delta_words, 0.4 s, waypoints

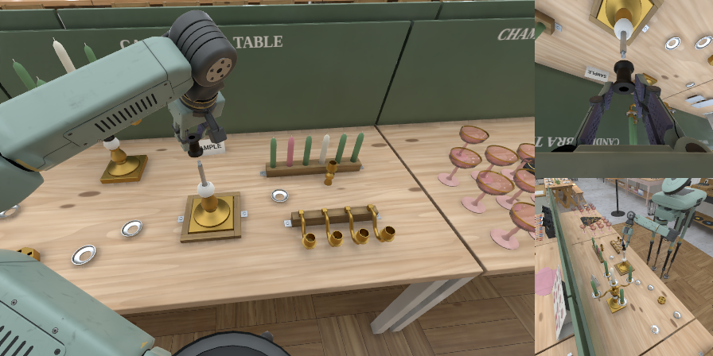R -170 315 457, -34 85 41, -77 0 -64, 34. Base. Camera 1353, 0 70 71, 100 0 0

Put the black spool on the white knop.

R right 3 down 56 near 1 tipaway 0 close 6 B500500500
